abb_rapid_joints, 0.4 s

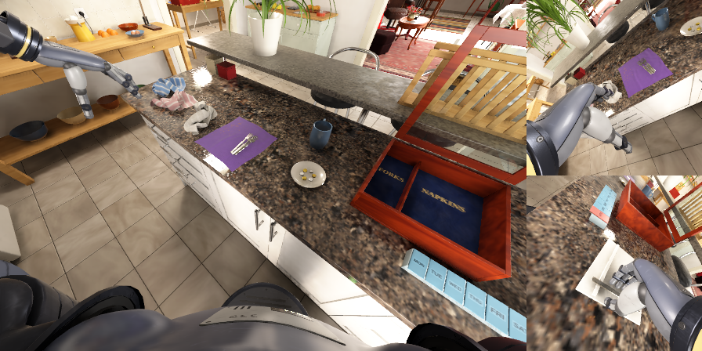R joints 104 117 -103 43 120 -101 -114, 82 -748 21, 0 0 -100, 73 68 0, 27, tips 15 26 124, 21 68 125, 4 68 126, -12 68 121, -28 70 109. L joints 76 75 -41 94 97 -89 -12, 500 420 254, 0 0 -100, -85 52 0, 96, tips 15 12 123, 21 -106 124, 4 -106 125, -13 -107 122, -28 -104 102. Torso joints 690. Base. Head 6 52. Camera 125 7 485, 62 6 -78, 10 -100 0
T_ROB_R: MoveAbsJ [103.6,116.7,-103.3,42.9,120.2,-100.6,-114.2], vmax, fine, tool0;
T_ROB_R: g_MoveTo 27.1;
T_ROB_R: Set_thumb [15.0,25.8,124.4];
T_ROB_R: Set_index [21.0,68.0,125.0];
T_ROB_R: Set_middle [3.8,67.8,125.5];
T_ROB_R: Set_ring [-12.3,68.3,121.4];
T_ROB_R: Set_little [-27.9,70.3,109.1];
T_ROB_L: MoveAbsJ [75.9,75.1,-41.5,93.8,97.0,-88.8,-12.0], vmax, fine, tool0;
T_ROB_L: g_MoveTo 96.0;
T_ROB_L: Set_thumb [15.1,12.0,123.1];
T_ROB_L: Set_index [21.1,-105.7,124.2];
T_ROB_L: Set_middle [4.0,-106.2,125.3];
T_ROB_L: Set_ring [-12.5,-106.9,121.5];
T_ROB_L: Set_little [-28.1,-104.4,102.2];
Set_torso [690.5];
Set_base [0.0,0.0,0.0];
Set_head [5.7,51.7];

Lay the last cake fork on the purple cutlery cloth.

T_ROB_R: MoveAbsJ [103.6,116.8,-103.2,42.9,120.2,-100.6,-114.2], vmax, fine, tool0;
T_ROB_R: g_MoveTo 16.7;
T_ROB_R: Set_thumb [15.0,30.8,124.3];
T_ROB_R: Set_index [21.0,64.0,125.0];
T_ROB_R: Set_middle [3.8,61.1,125.6];
T_ROB_R: Set_ring [-12.3,63.2,121.4];
T_ROB_R: Set_little [-27.9,65.4,109.1];
Set_head [5.6,51.7];
